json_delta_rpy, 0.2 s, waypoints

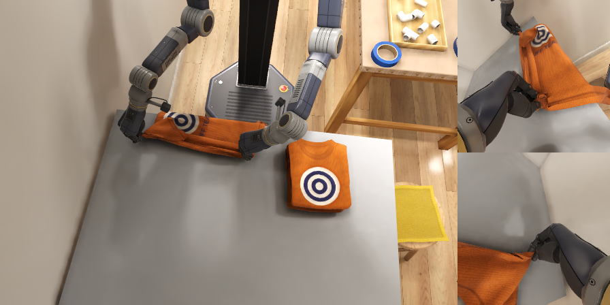R 564 -359 809, -1 0 -100, 89 -45 -1, 0, tips 14 73 108, 20 46 121, 5 36 119, -13 47 122, -27 49 110. L 560 31 809, 0 0 -100, -10 99 0, 1, tips 15 -34 124, 21 -50 126, 3 -50 126, -11 -43 120, -27 -49 109. Base. Camera 1032 31 1890, -38 -6 -92, -13 99 -1

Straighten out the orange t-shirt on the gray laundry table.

{"right": {"position": {"x": -1.3, "y": -0.1, "z": 0.2}, "rotation": {"roll": 0.0, "pitch": -0.1, "yaw": -0.8}, "thumb": {"thumb_x": 5.9, "thumb_y": 4.3, "thumb_z": -3.2}, "index": {"index_x": -0.4, "index_y": -9.0, "index_z": -4.8}, "middle": {"middle_x": -0.2, "middle_y": -0.1, "middle_z": -0.7}, "ring": {"ring_x": 0.0, "ring_y": 0.9, "ring_z": 0.0}, "little": {"little_x": 0.1, "little_y": 0.0, "little_z": 0.0}}, "left": {"position": {"x": 0.2, "y": 0.9, "z": -0.9}, "rotation": {"roll": 0.6, "pitch": -0.2, "yaw": 0.0}, "grip": 0.00, "thumb": {"thumb_x": 6.8, "thumb_y": -44.6, "thumb_z": -25.5}, "index": {"index_x": -3.3, "index_y": 27.4, "index_z": -15.2}, "middle": {"middle_x": 2.3, "middle_y": 14.1, "middle_z": -8.2}, "ring": {"ring_x": 0.3, "ring_y": 1.3, "ring_z": -0.7}, "little": {"little_x": -0.8, "little_y": -0.8, "little_z": 0.9}}, "base": {"forward": 0.6, "left": 0.1, "turn_left": 0.0}}
